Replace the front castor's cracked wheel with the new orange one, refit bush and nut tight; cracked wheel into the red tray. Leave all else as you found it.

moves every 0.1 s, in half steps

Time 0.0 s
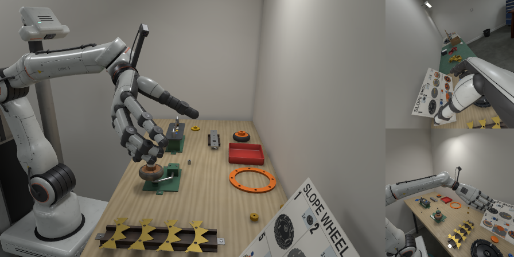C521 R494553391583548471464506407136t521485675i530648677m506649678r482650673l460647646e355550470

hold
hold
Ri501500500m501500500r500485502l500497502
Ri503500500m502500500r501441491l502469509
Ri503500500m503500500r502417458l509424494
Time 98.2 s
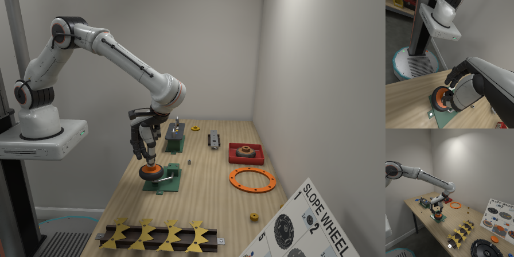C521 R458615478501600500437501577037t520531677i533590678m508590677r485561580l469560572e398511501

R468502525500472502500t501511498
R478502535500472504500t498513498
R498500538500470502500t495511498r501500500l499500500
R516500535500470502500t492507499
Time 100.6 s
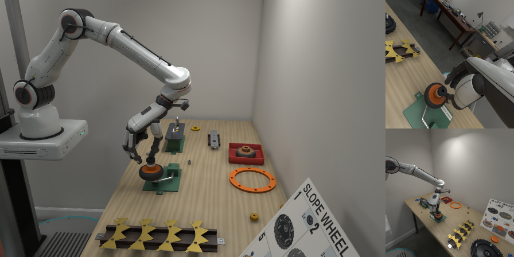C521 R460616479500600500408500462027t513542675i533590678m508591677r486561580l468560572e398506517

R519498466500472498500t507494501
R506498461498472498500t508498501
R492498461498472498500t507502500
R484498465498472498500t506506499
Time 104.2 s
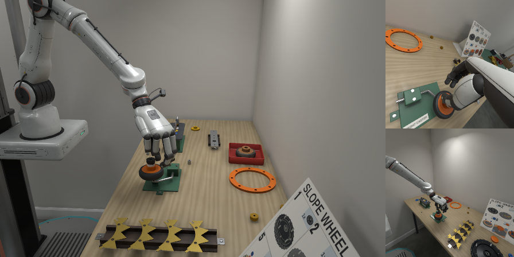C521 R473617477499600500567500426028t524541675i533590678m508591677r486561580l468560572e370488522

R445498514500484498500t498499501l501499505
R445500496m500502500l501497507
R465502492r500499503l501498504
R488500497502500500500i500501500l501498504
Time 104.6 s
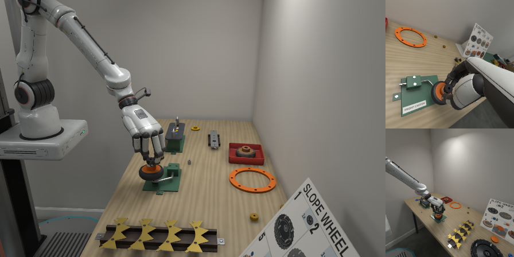C521 R463617478501600499572499431032t522540676i533593678m508593678r486559586l469556580e361485524

Rr500500503l501500502
Rr500500503l501500502
Rt500503500i500498500m501498500r500499506l501500504
R498500500t500508500i500493500m501492500
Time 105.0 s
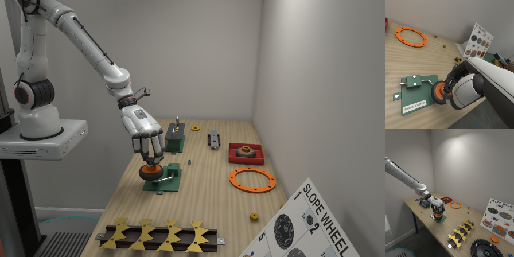C521 R463617478501600500572499431031t522540676i533593678m509593678r486558590l470556583e361485524

Rt500504500i500490500m500501500
Rt500504500i500502500r500500501
Rt500501499i500499499m500497499l500500499
Rt500505498i499497498m500494499r500500498l500500497
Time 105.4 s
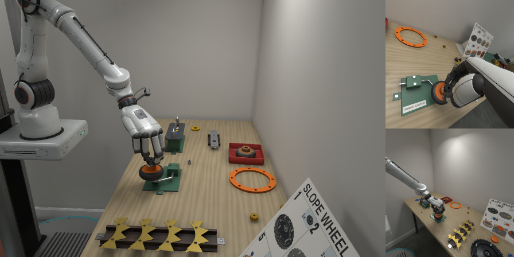C521 R463617478501600500572499431026t522545677i534592678m509593678r486557593l470556585e361485524

R498500500t500504499i499495499r500500496l501500496
Ri499495499r500500496l501501496
R498500500500504500500t500505499r500500496l501501496
R498500502500520500500t500506499i499495499m500495499r500500496l501501497
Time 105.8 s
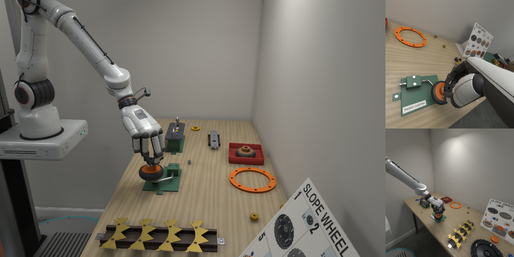C521 R463617478501600500572499431024t522545676i534591678m509591678r486557589l470557580e362485524

R498500502500540500500r500501496l500501497
R498500502500568500500r500501496l500501497
R498500502502588502500t503506498r499501496l500501497
R500500502502594502500
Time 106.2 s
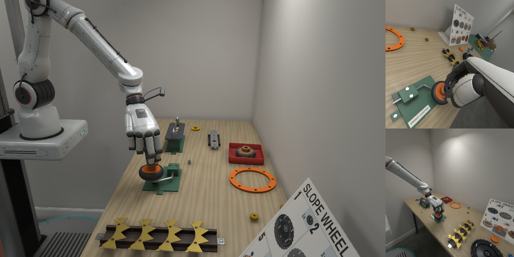C521 R464617478501600500533500406023t519546676i534590678m509591679r486558584l470558576e369487525

R500500502500596502500r499501497l500501497
R498500502500598502500
R498500502500598502500
R500502502502598502500t504505499m499494497r500502499l500500499
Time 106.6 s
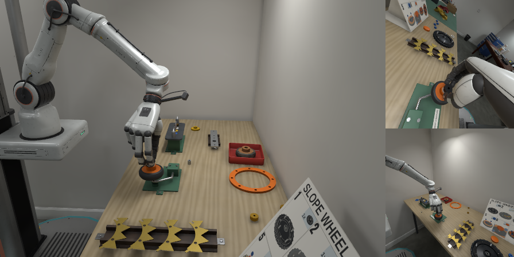C521 R464616478501600499462500407024t519545676i534590678m509591679r486559581l469559573e385495524

R500502502502596502500
R502500500502598502500t506506499m500496498r500502499
R500500500502598502500
R502500498504596500500
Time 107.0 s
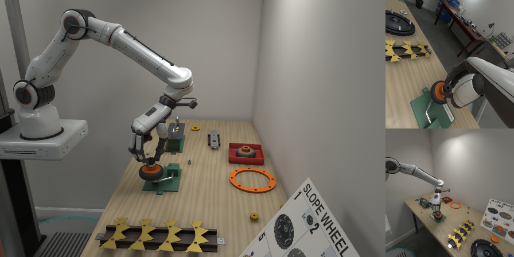C521 R465616478500600499411499455023t521545676i534591678m509589677r486561580l469559572e401508518

R500500496504594498500
R500500498502578500500
R500500496502554500500
R500500496502530498500
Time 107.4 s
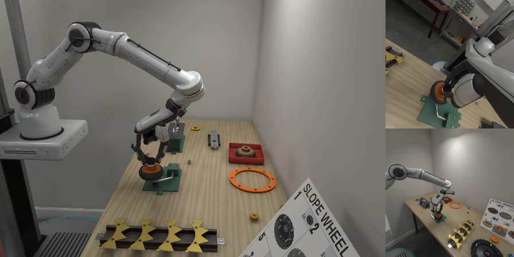C521 R465617478499600499401499511023t522545676i534591678m509589677r486561580l469559572e407516510

R498498498502510498500
hold
hold
Rt504510498i499493498m499495499l501500501
Rt505522493i498487496m499490496r500499502l501499502
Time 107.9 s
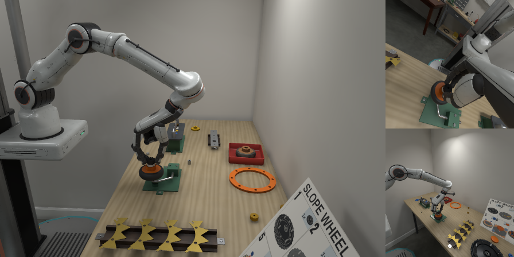C521 R465617477500600500401500515023t522545676i534590678m509589677r486561580l469559572e406517509

Rt506535487i497481494m499483493
Rt507538484i496480493m499482492r499500500l501500500
R498498500500504500500i496479493
R498498500500520500500r500501498l500501499
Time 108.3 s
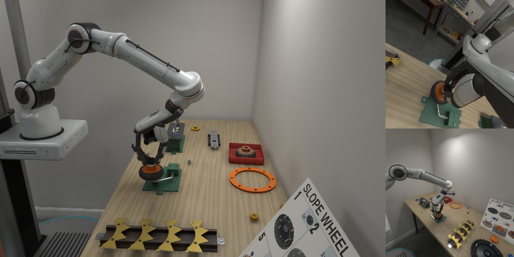C521 R465617477500600500401500515020t521547676i534589678m508588677r485560581l469559574e407517509

R498498500500542500500t507537485
R498498500502566498500
R500498500502582498500
R498498500502574498500
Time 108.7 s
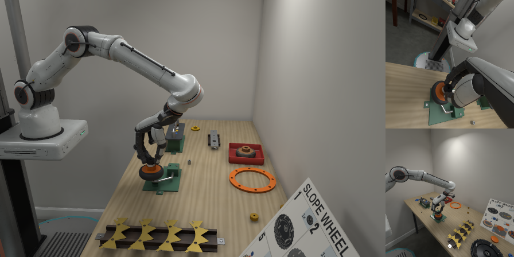C521 R465617477499600499417500556019t516548675i535588678m508588677r486561580l469559573e406519502

R500498500502556498500t514537485l501500499
R500498502502530498500
Rt518536485
hold
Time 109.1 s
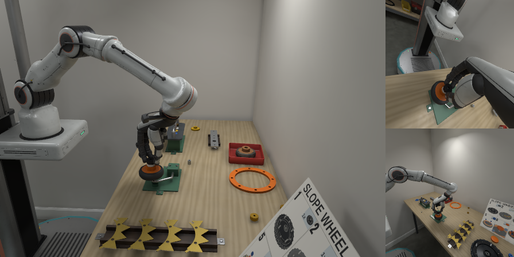C521 R465617477499600500433499575018t513548675i535588678m508588677r486561580l469559572e404519499

Rt520537485i495479492
Rt516528490i496484494m500487494
R498496500t505510498i499494499m500495499
Rt500499500i501500500m500501500
Rt500499500i500501500
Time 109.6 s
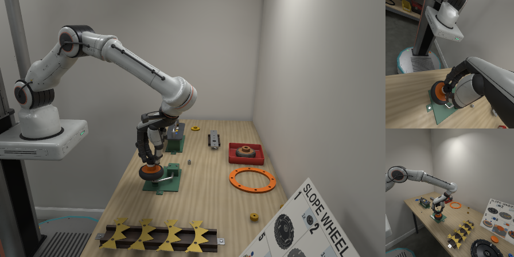C521 R465617477500600500433499574021t513547675i535589678m508589678r486561580l469559572e404519499

R500496500t501499499i499502499m500501499
R500490500t501498500i499502500m500502500
R498484500t502493500i500505500m500505500r500499502l500499502
R492476503498498496500t505487501i499511500m500513500r500498506
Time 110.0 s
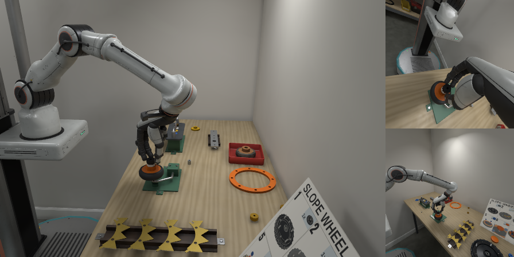C521 R465615477500600500434500575028t514543675i535593678m508592677r486560580l469559572e404518499

R488468505495492494500t506484501i499515499m500516500r500498505l501497507
R481460510491484491500t505483501i499516500m501517501r500498509l501498505
R475460513489478489500t503488501i500509500m501510501l502497505
R469458515486474485500m501504500r500499506l501498504
